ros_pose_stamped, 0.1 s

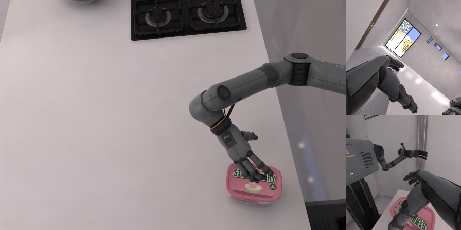R 458 -132 208, -70 11 -71, -4 98 19, 96, tips 17 -19 119, 30 112 120, 6 113 121, -19 112 118. L 452 222 274, 47 -86 -19, -88 -47 -4, 96, tips 17 13 122, 29 -106 124, 6 -107 125, -18 -107 121. Camera 671 247 1166, 3 -49 -87, -100 6 -7
right_pose: {position: {x: 0.4578, y: -0.1318, z: 0.2076}, orientation: {x: 0.057, y: -0.922, z: -0.082, w: 0.374}}
right_gripper: {position: 0.0960}
right_thumb: {thumb_x: 0.0168, thumb_y: -0.0194, thumb_z: 0.1188}
right_index: {index_x: 0.0298, index_y: 0.1124, index_z: 0.1196}
right_middle: {middle_x: 0.0056, middle_y: 0.1135, middle_z: 0.1205}
right_ring: {ring_x: -0.0185, ring_y: 0.1122, ring_z: 0.1177}
left_pose: {position: {x: 0.4516, y: 0.2224, z: 0.2738}, orientation: {x: 0.655, y: -0.406, z: 0.553, w: 0.316}}
left_gripper: {position: 0.0960}
left_thumb: {thumb_x: 0.0168, thumb_y: 0.0126, thumb_z: 0.1220}
left_index: {index_x: 0.0291, index_y: -0.1059, index_z: 0.1235}
left_middle: {middle_x: 0.0056, middle_y: -0.1069, middle_z: 0.1246}
left_ring: {ring_x: -0.0180, ring_y: -0.1070, ring_z: 0.1210}

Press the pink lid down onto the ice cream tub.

right_pose: {position: {x: 0.4672, y: -0.1436, z: 0.2235}, orientation: {x: 0.057, y: -0.922, z: -0.081, w: 0.375}}
right_thumb: {thumb_x: 0.0168, thumb_y: -0.0364, thumb_z: 0.1078}
right_index: {index_x: 0.0318, index_y: 0.1294, index_z: 0.1066}
right_middle: {middle_x: 0.0056, middle_y: 0.1315, middle_z: 0.1075}
right_ring: {ring_x: -0.0205, ring_y: 0.1292, ring_z: 0.1047}
left_pose: {position: {x: 0.4515, y: 0.2225, z: 0.2737}, orientation: {x: 0.655, y: -0.406, z: 0.553, w: 0.316}}
